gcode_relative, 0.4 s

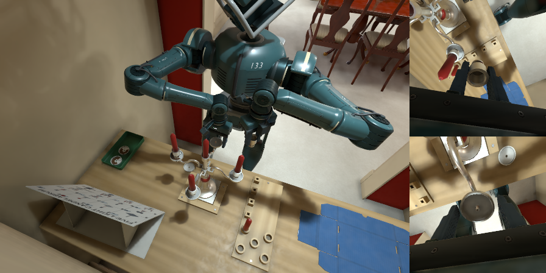R 273 -18 217, 3 -1 -100, -5 -100 0, 66. L 322 134 362, 0 0 -100, -76 65 0, 30. Base. Camera 840 176 961, -59 -26 -77, -41 91 1

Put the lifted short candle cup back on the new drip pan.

T1 G91 G1 X-0.1 Y-2.1 Z28.2 A0.0 B0.0 C-0.5 S66.3
T2 G91 G1 X0.0 Y0.0 Z0.0 A0.0 B0.0 C0.0 S21.2
